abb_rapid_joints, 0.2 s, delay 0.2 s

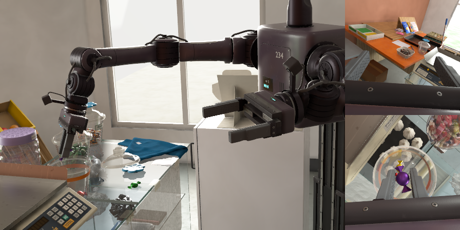R joints 92 19 -88 39 -74 -5 -77, 734 -201 154, 34 4 -94, 12 -99 0, 25. L joints -1 35 52 126 -62 -21 -106, 514 449 376, 100 -2 -7, -2 -99 13, 110. Torso joints 841. Base. Camera 884 1260 638, -31 -91 -26, -94 34 -6
T_ROB_R: MoveAbsJ [92.5,18.9,-87.9,39.5,-73.6,-5.4,-77.2], vmax, fine, tool0;
T_ROB_R: g_MoveTo 24.6;
T_ROB_L: MoveAbsJ [-0.5,34.8,52.1,126.1,-61.7,-21.4,-106.5], vmax, fine, tool0;
T_ROB_L: g_MoveTo 110.0;
Set_torso [841.4];
Set_base [0.0,0.0,0.0];

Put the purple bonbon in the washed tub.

T_ROB_R: MoveAbsJ [87.3,18.8,-89.0,38.9,-68.0,-6.1,-78.1], vmax, fine, tool0;
T_ROB_R: g_MoveTo 21.3;
Set_base [0.1,-0.1,0.0];
